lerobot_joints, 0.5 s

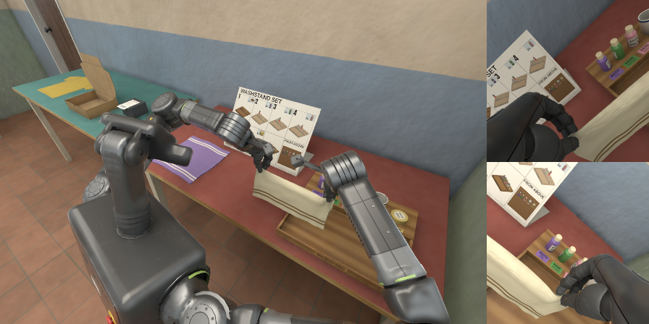R joints 120 59 -82 114 84 -81 43, 507 -220 194, 0 0 -100, 97 23 0, 0, tips 14 50 123, 26 59 126, 5 65 124, -10 43 56, -22 41 51. L joints 124 21 -83 109 77 -98 89, 474 10 195, 0 1 -100, -100 -4 0, 0, tips 17 -42 124, 24 -58 124, 9 -56 126, -10 -43 56, -22 -42 51. Torso joints 159. Base. Camera 23 -363 707, 54 55 -64, 70 -72 -2
{"right_j1.pos": 120.4, "right_j2.pos": 58.7, "right_j3.pos": -81.6, "right_j4.pos": 113.8, "right_j5.pos": 84.0, "right_j6.pos": -81.0, "right_j7.pos": 43.3, "right_grip.pos": 0, "right_thumb_x.pos": 14.0, "right_thumb_y.pos": 50.4, "right_thumb_z.pos": 123.5, "right_index_x.pos": 26.2, "right_index_y.pos": 58.7, "right_index_z.pos": 126.1, "right_middle_x.pos": 5.5, "right_middle_y.pos": 65.1, "right_middle_z.pos": 123.6, "right_ring_x.pos": -10.0, "right_ring_y.pos": 43.1, "right_ring_z.pos": 55.9, "right_little_x.pos": -21.8, "right_little_y.pos": 41.5, "right_little_z.pos": 50.7, "left_j1.pos": 123.6, "left_j2.pos": 20.8, "left_j3.pos": -82.7, "left_j4.pos": 109.4, "left_j5.pos": 77.4, "left_j6.pos": -97.9, "left_j7.pos": 88.7, "left_grip.pos": 0, "left_thumb_x.pos": 17.0, "left_thumb_y.pos": -42.5, "left_thumb_z.pos": 124.3, "left_index_x.pos": 23.6, "left_index_y.pos": -58.2, "left_index_z.pos": 123.9, "left_middle_x.pos": 9.4, "left_middle_y.pos": -56.0, "left_middle_z.pos": 126.4, "left_ring_x.pos": -9.9, "left_ring_y.pos": -43.1, "left_ring_z.pos": 55.8, "left_little_x.pos": -21.8, "left_little_y.pos": -41.6, "left_little_z.pos": 50.6, "t1.pos": 159.3, "forward.pos": 0.0, "left.pos": 0.0, "turn_left.pos": 0.0}

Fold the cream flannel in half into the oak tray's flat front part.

{"right_j1.pos": 119.4, "right_j2.pos": 73.5, "right_j3.pos": -79.6, "right_j4.pos": 110.1, "right_j5.pos": 89.2, "right_j6.pos": -80.0, "right_j7.pos": 24.2, "right_grip.pos": 0, "right_thumb_x.pos": 18.0, "right_thumb_y.pos": 75.6, "right_thumb_z.pos": 111.1, "right_index_x.pos": 21.1, "right_index_y.pos": 41.4, "right_index_z.pos": 119.2, "right_middle_x.pos": 5.4, "right_middle_y.pos": 57.3, "right_middle_z.pos": 120.8, "right_ring_x.pos": -10.3, "right_ring_y.pos": 42.6, "right_ring_z.pos": 56.2, "right_little_x.pos": -21.3, "right_little_y.pos": 41.3, "right_little_z.pos": 50.9, "left_j1.pos": 125.0, "left_j2.pos": 1.6, "left_j3.pos": -83.8, "left_j4.pos": 95.4, "left_j5.pos": 77.0, "left_j6.pos": -98.5, "left_j7.pos": 94.6, "left_grip.pos": 0, "left_thumb_x.pos": 19.1, "left_thumb_y.pos": -70.2, "left_thumb_z.pos": 110.3, "left_index_x.pos": 21.9, "left_index_y.pos": -49.4, "left_index_z.pos": 120.9, "left_middle_x.pos": 4.5, "left_middle_y.pos": -38.8, "left_middle_z.pos": 117.3, "left_ring_x.pos": -10.3, "left_ring_y.pos": -42.7, "left_ring_z.pos": 55.8, "left_little_x.pos": -21.2, "left_little_y.pos": -41.2, "left_little_z.pos": 50.9, "t1.pos": 158.5, "forward.pos": 0.0, "left.pos": 0.0, "turn_left.pos": 0.0}
